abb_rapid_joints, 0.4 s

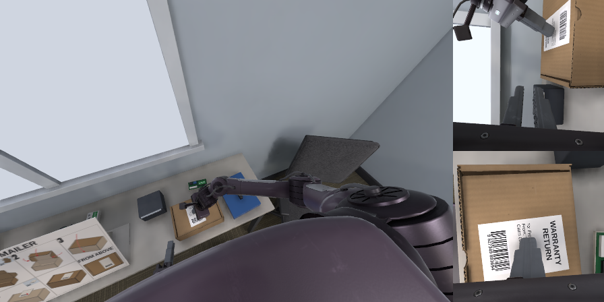R joints 28 24 -70 84 -39 -36 16, 394 31 104, 16 38 -91, 98 0 18, 0. L joints -25 40 -66 95 61 16 -59, 276 146 171, 94 -25 -22, -21 6 -98, 12. Torso joints 933. Base. Camera 121 -28 877, 57 -24 -79, -38 -92 0
T_ROB_R: MoveAbsJ [27.8,24.2,-70.0,84.0,-38.6,-36.0,16.5], vmax, fine, tool0;
T_ROB_R: g_MoveTo 0.0;
T_ROB_L: MoveAbsJ [-24.5,40.4,-66.4,94.5,61.3,15.9,-59.2], vmax, fine, tool0;
T_ROB_L: g_MoveTo 12.2;
Set_torso [932.5];
Set_base [0.0,0.0,0.0];

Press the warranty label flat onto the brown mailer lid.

T_ROB_R: MoveAbsJ [27.8,23.9,-70.3,82.7,-37.9,-35.3,15.7], vmax, fine, tool0;
T_ROB_L: MoveAbsJ [-26.6,56.3,-66.3,103.8,58.7,17.3,-55.0], vmax, fine, tool0;
T_ROB_L: g_MoveTo 52.2;
Set_base [-0.1,0.1,0.0];
